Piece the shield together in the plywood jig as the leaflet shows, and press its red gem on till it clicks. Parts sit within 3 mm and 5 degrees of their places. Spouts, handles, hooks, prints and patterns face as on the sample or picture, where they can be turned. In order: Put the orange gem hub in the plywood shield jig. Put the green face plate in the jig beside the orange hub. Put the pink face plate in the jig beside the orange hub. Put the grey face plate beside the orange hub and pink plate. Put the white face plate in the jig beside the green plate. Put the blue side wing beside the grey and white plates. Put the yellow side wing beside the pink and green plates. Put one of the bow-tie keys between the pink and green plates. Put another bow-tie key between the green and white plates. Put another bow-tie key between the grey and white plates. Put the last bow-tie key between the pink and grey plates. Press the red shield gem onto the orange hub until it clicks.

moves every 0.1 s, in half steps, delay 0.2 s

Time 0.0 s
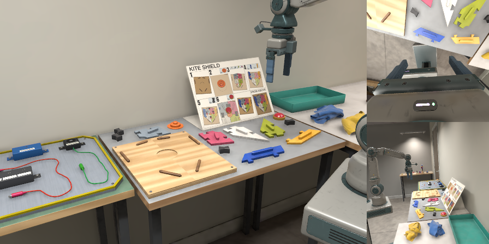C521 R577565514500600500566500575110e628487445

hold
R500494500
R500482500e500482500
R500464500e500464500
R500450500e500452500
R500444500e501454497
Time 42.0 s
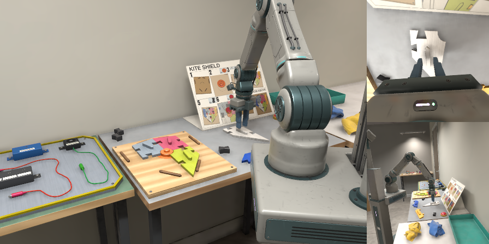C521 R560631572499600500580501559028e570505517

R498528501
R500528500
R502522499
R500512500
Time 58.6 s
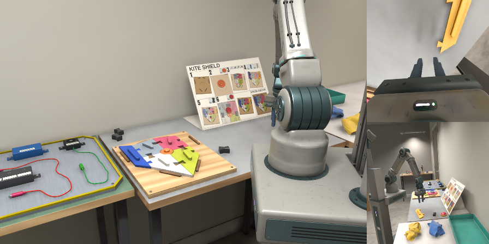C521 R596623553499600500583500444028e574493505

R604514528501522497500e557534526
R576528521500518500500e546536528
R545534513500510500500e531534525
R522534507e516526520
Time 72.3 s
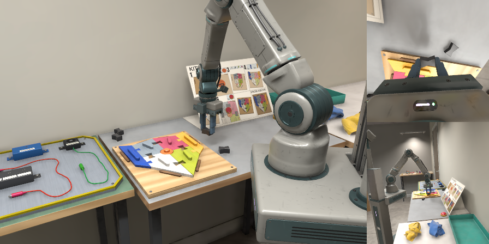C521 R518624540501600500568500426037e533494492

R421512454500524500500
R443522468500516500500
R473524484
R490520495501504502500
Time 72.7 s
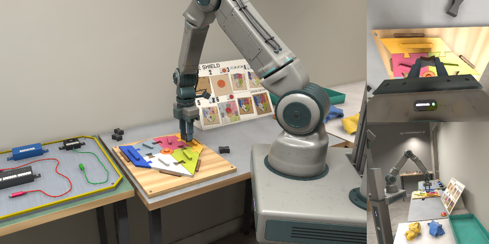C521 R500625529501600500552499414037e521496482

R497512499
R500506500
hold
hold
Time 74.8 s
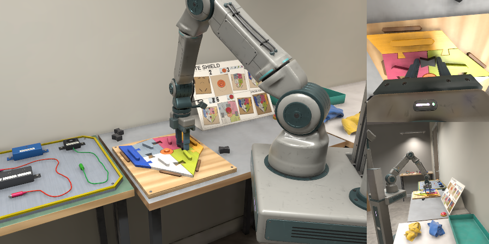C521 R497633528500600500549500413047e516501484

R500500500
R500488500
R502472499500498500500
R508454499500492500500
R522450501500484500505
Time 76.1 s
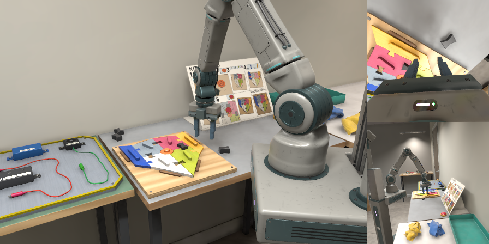C521 R520624529500600500593500462050e535490487

R561520503498448501500
R543532501500464500500
R522536501500480500500
R509528501
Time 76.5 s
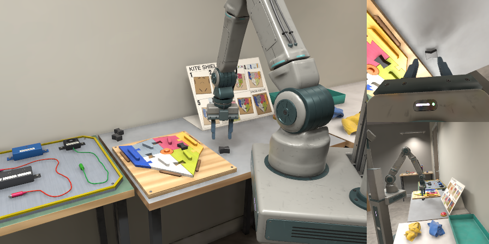C521 R535626530499600500600501504050e547488493

R502516499
R500506500
hold
hold
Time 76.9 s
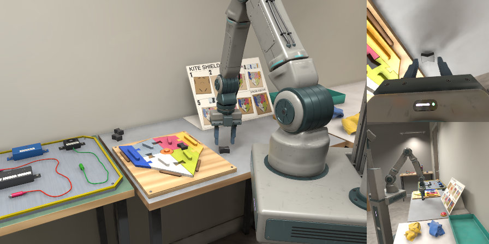C521 R537631530499600500600501510050e548491498

hold
R500510500
R500520500499500498500
R500528500
R498528501
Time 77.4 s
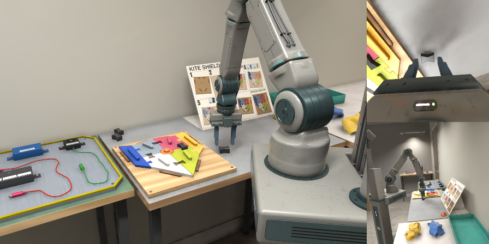C521 R537632530499600500600501510050e548492499

R500520500
R500512500
hold
hold
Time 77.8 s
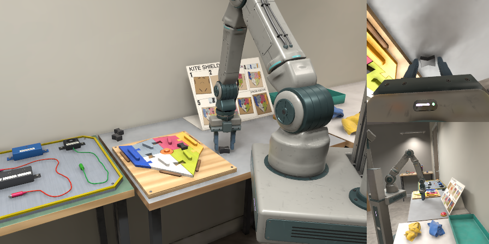C521 R537637530500600499600500510050e546496502

hold
R500500500500500500460
R500500500500500500460
R500500500500500500460
R500500500500500500490
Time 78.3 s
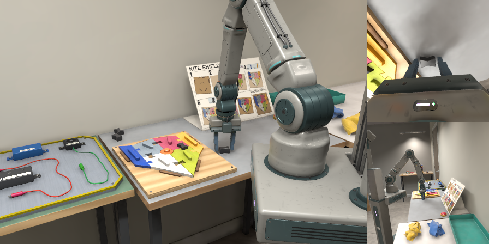C521 R537637530500600499600500510038e546496503

R500500500500500500490
R500500500500500500490
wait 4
R500484500
R497466499
R492446495500498500500
R482438485500496500500
R462448471500490500500
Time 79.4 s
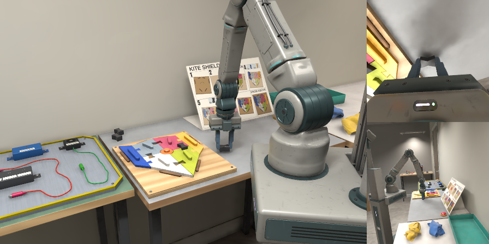C521 R536634530500600499600500510037e547494501

R441466456500484500500
R418484439500478500500
R403494429500474500500
R396500421500472500500
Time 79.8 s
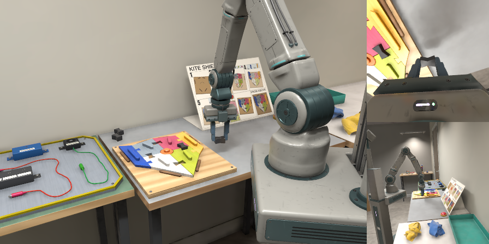C521 R530624525500600500599500516037e546487490

R397502423498472501500
R403502427498474501500
R412502434498476501500e462508471
R430510449501482502500e466512483
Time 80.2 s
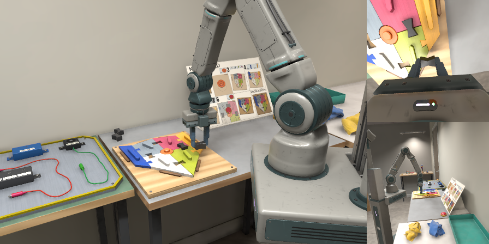C521 R510624510500600500594500534037e535487481

R453520466501488502500
R477524483
R489520493500498500500
R499512498
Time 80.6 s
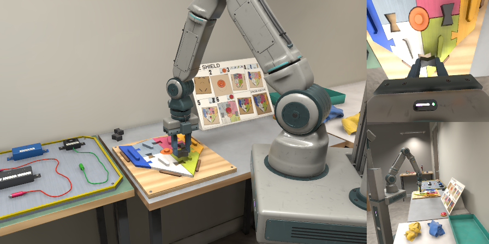C521 R496626499500600500589500546037e528489477

hold
hold
hold
hold
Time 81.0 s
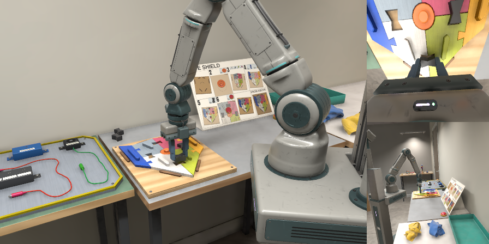C521 R495629498500600500588500547037e525491477

R500504500
R500510500
R500516500
R500518500
R500518500
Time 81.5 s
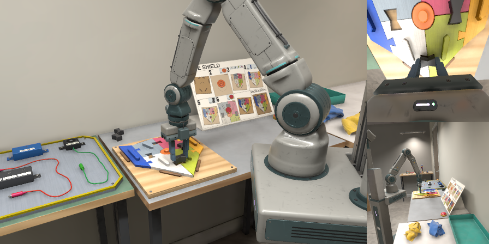C521 R495630498500600500588500547037e525491478

R500516500
R500516500
R500516500498500501500
R500506500
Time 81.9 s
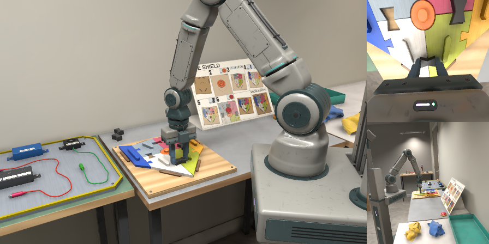C521 R495633498500600500588500547037e523493479

R501500502
R501500502
hold
hold
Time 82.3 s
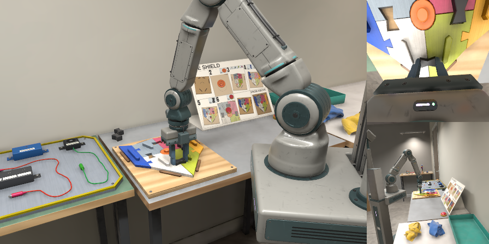C521 R495633499500600499588501547037e522494480

R500498500500500500510
R500498500500500500508
hold
hold
R500494500
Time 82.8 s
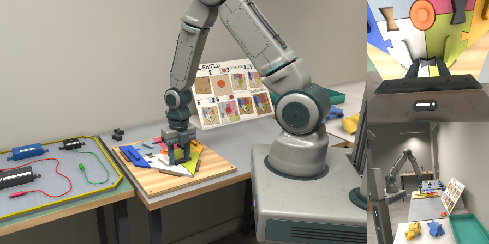C521 R495633499500600499588501547045e523494480

R500480500
R493466498500504500500
R480458499500508500500
R457464499500516500505
R430480500500526500500
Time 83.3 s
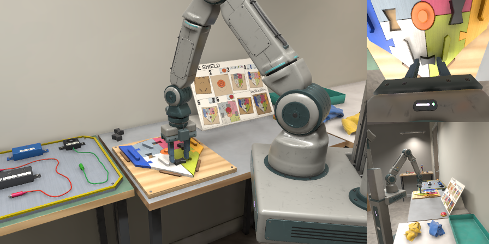C521 R494630499500600499589501546045e525492478

R420494497502530499500
R429500498502528499500
R454500498500518500500
R479500501500510500500
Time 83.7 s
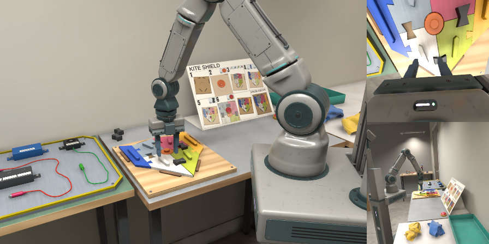C521 R483625498500600499595500532050e521492473

hold
hold
hold
hold
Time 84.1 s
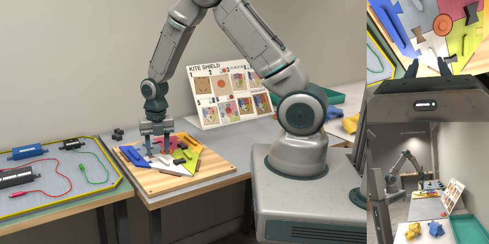C521 R476625498500600500597500523050e517494471

B500500499
B504500491
B511500476
B519499457
B526499441
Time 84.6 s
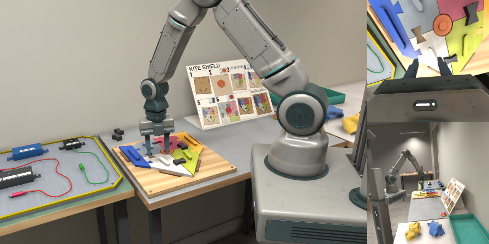C521 R477625499500600500597500523050e517494472

R501500504 B531498431
B533498427
B534498425
B532498430
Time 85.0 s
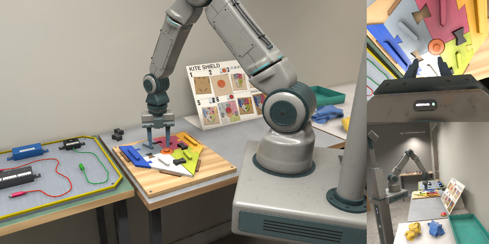C521 R477625516500600500600500509050e513494484

R500500500 B528498438
B522499451
B514499469
R499500496 B506499487
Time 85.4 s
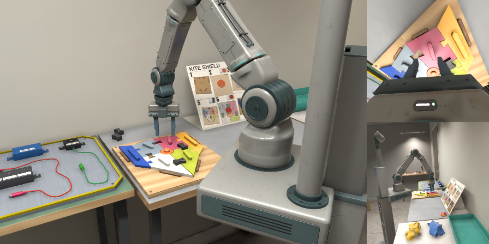C521 R481625540500600500599500489050e511494501

hold
hold
hold
hold
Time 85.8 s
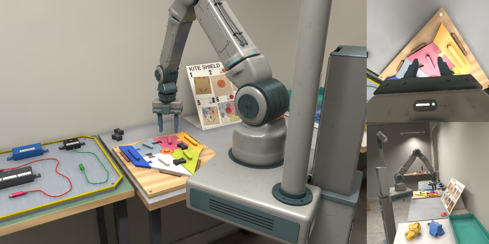C521 R483625547500600499599500483050e510494506

hold
R500496500
R498492501
R489490504500504500500
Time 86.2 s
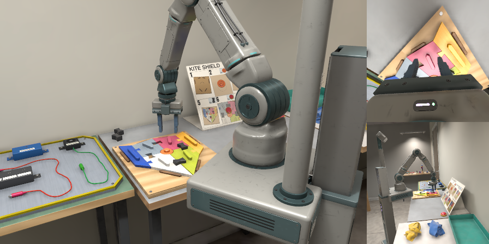C521 R483625546500600500599500484050e510494506

R473492508500508500500
R444498516500516500500
R419500523500524500500
R392500531500530500500
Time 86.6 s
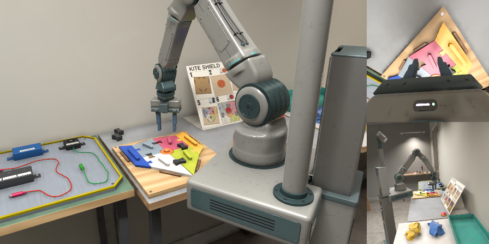C521 R481623547500600500598500481050e509494505

R376500535500536500500
R369500538500538500500
R369502538500538500500
R376504535501536502500
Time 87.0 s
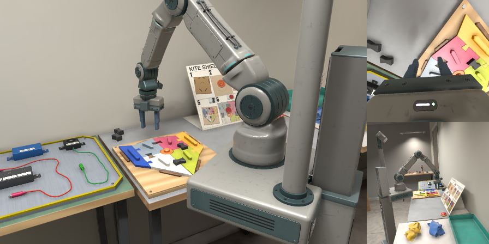C521 R461623553500600499593499462050e498502505

R390508532501532502500
R415520525501524502500
R442532517503516501500
R469536509503510501500
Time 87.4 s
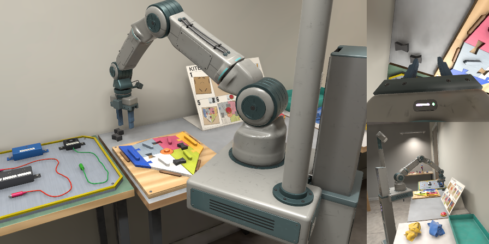C521 R437624560500600499580499440050e484517506

R487528505
R499514503
hold
R502500499
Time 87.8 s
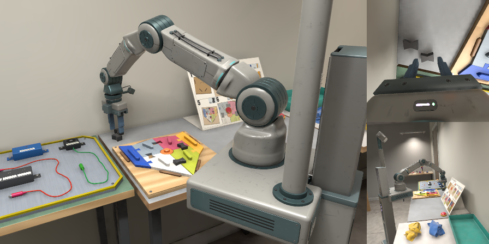C521 R428630562500600499575499434050e479527507

hold
hold
R498510501
R497520499498500501500
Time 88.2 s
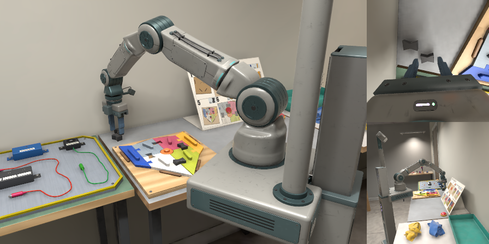C521 R429631562500600500575500434050e479527507

R497530499
R498528501
R499520498
R499512498
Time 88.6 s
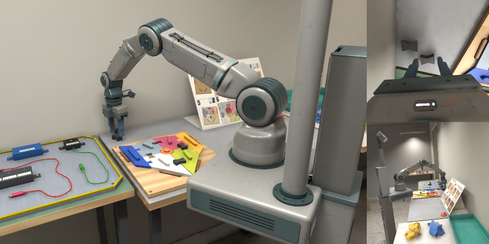C521 R428634562500600499575499434050e479529508

hold
hold
R501498502500500500460
R501500502500500500460
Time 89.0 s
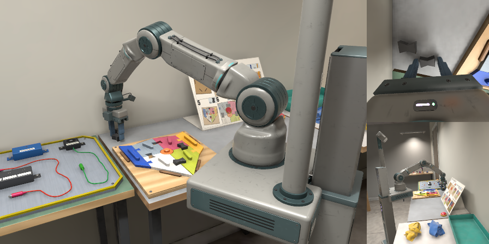C521 R428637562500600499575499434050e478531509

R500500500500500500462
hold
hold
hold
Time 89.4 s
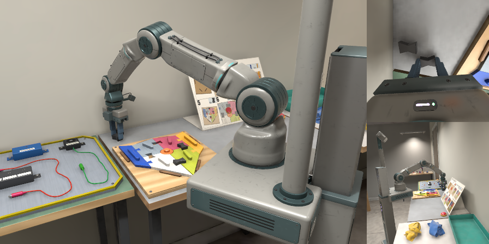C521 R428637562500600499575499434037e478531509

R500484500
R502466499
R506444493500502500500
R515438484500504500500
R529446464500508500500
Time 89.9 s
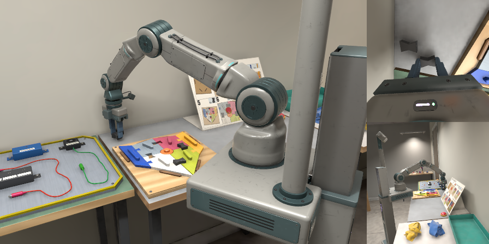C521 R428634562500600499575500434037e479529508

R546464445500512500500
R563484423499514498500
R574494411499518498500
R579500401500518500500
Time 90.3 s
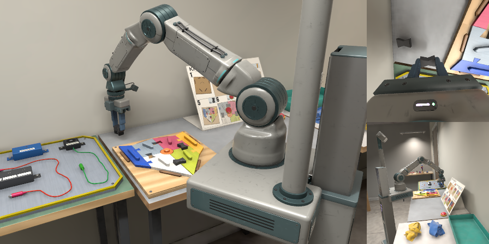C521 R433624556499600499572500430037e482517502

R580498400500520500500
R583500401499520498500
R582500404499520498500
R574500407497518499500
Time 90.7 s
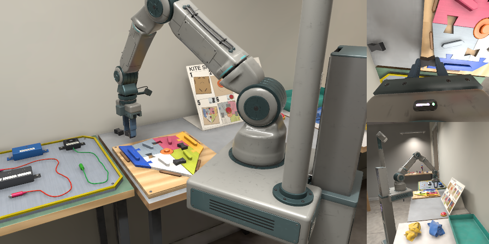C521 R448624537499600499562500422037e489502491

R567500416497516499500e535460468
R553508436499512498500
R537514456500508500500
R520518478
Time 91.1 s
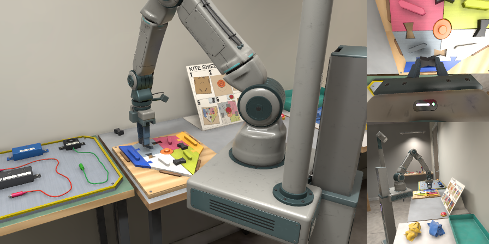C521 R464624518499600499552499415037e496492482

R505516492
hold
R500504500
hold
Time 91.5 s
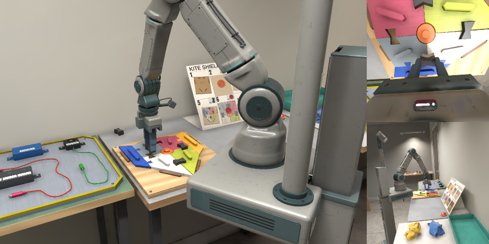C521 R469627512499600499549500413037e497491481

hold
hold
R498506501
R500510500500502500500
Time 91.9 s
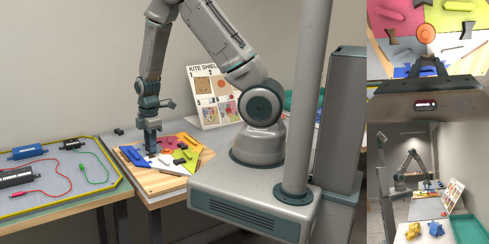C521 R469627512499600499549499413037e496491482

R500514500
R500516500
R500518500
R500518500
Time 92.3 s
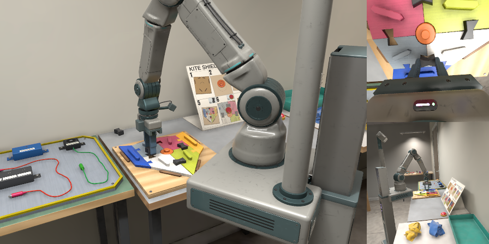C521 R469629512499600499548499412037e495492482

R500516500
R500516500
R500516500
R500516500
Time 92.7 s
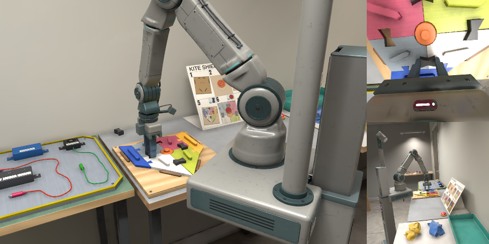C521 R468632512499600499548500412037e493495484

R502506499
R502502499
hold
hold
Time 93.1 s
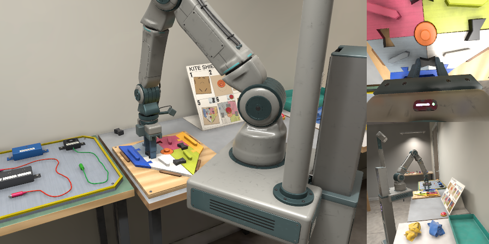C521 R468633512499600499548500412037e492495485

R500500500499500498510
R500500500499500498508
R500502500500500500500
hold
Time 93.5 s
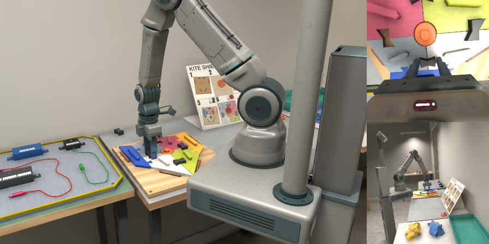C521 R469633512500600499548499412047e493495485

R500498500
R500486500
R499470503
R493456511
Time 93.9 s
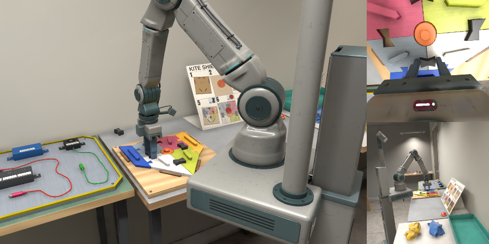C521 R469633512500600499548499412045e493495485

R482452526500498500505
R466464553500494500500
R451480580500492500500
R436494605500490500500
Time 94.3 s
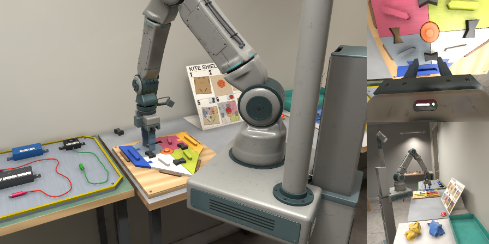C521 R466625516500600499549499413050e496492482

R424500618500490500500
R420500625500490500500
R421502627500490500500
R421500627502488499500
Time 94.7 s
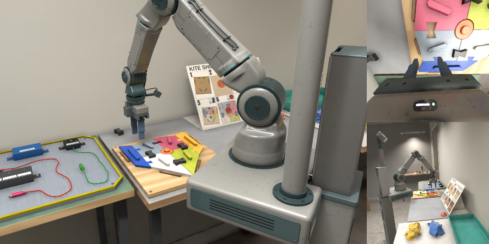C521 R453623536500600499555499416050e491499489

R420502625503488501500
R424504618503490501500
R432510606501490502500
R447522581501492502500
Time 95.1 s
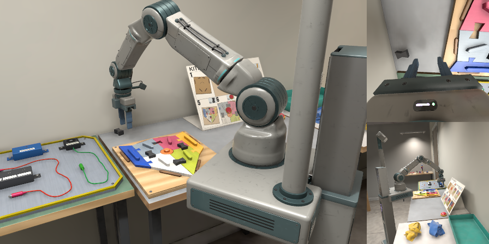C521 R437623562500600499561499421050e483515502

R462532554501494502500
R478534527
R498502501497500497500 B500500500
hold
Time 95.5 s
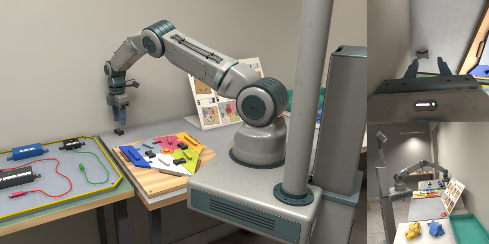C521 R430625574499600500564500423050e481531512

hold
hold
hold
R504500492501492502500
R506500487504482505500
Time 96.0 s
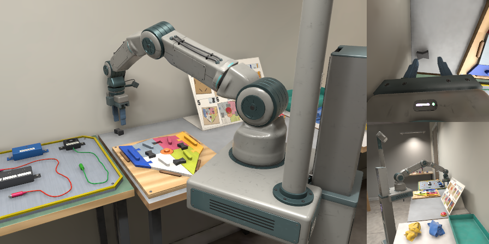C521 R430626574501600499564499423050e480532513

R509498484509468507500
R510500486514454510486
R507500489521442511500
R502500495525432510500
